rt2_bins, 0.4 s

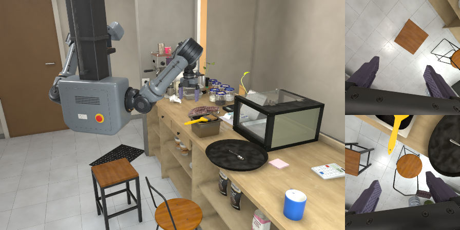R 337 -406 305, 0 0 -100, -27 -96 0, 94. L 534 381 380, 5 -6 -100, -34 -94 4, 94. Base. Camera -1183 -746 792, 90 26 -36, 27 -96 -2

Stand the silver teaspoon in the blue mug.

0 128 128 128 128 128 128 0 128 128 128 128 128 128 0 128 128 130
